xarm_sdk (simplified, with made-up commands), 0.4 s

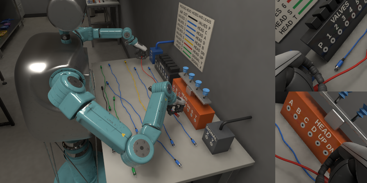R 528 -165 55, 0 0 -100, 98 20 0, 0, tips 18 38 105, 19 52 108, 7 45 62. L 524 449 55, 0 -1 -100, -98 22 0, 0, tips 17 -37 106, 19 -53 107, 7 -45 63. Base. Camera 174 -790 716, 20 78 -60, 97 -25 0
right.set_servo_cartesian([527.8, -164.6, 55.5, -179.8, -0.2, 101.6])
right.set_gripper_position(0)
right.move_thumb(17.5, 37.8, 105.3)
right.move_index(19.0, 52.3, 107.7)
right.move_middle(6.8, 45.0, 62.5)
left.set_servo_cartesian([524.3, 449.1, 55.3, -179.9, -0.5, -102.7])
left.set_gripper_position(0)
left.move_thumb(17.4, -37.2, 105.9)
left.move_index(19.3, -52.9, 107.4)
left.move_middle(6.6, -45.0, 62.6)
base.move(0.0, 0.0, 0.0)

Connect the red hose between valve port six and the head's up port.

right.set_servo_cartesian([527.8, -158.6, 56.9, -180.4, -0.4, 108.4])
right.move_thumb(19.6, 49.7, 99.2)
right.move_index(21.4, 41.0, 100.2)
right.move_middle(6.8, 45.0, 62.4)
left.set_servo_cartesian([524.4, 421.4, 56.6, -179.4, -0.5, -109.4])
left.move_thumb(18.6, -42.4, 103.4)
left.move_index(20.2, -47.6, 104.4)
left.move_middle(6.5, -45.0, 62.4)
base.move(-0.2, 0.0, 0.0)
